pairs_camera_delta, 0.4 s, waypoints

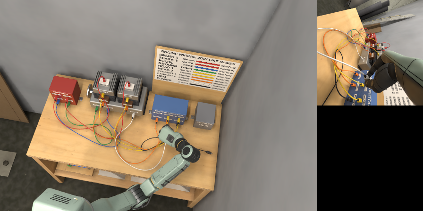R 50 145 1674, 8 -19 98, -90 -43 -1, 1, tips 18 39 148, 23 65 150, 8 54 75, -13 52 67. Base. Camera 1746, 6 -44 -90

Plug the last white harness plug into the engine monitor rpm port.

position x=-64 y=-24 z=+79 rotation rx=+1.9 ry=-6.7 rz=-10.9 grip=-1 thumb thumb_x=+9 thumb_y=+36 thumb_z=-15 index index_x=+5 index_y=-32 index_z=-18 middle middle_x=+0 middle_y=-1 middle_z=+0 ring ring_x=+0 ring_y=-1 ring_z=+0 | base forward=+0 left=+0 turn_left=+0.0
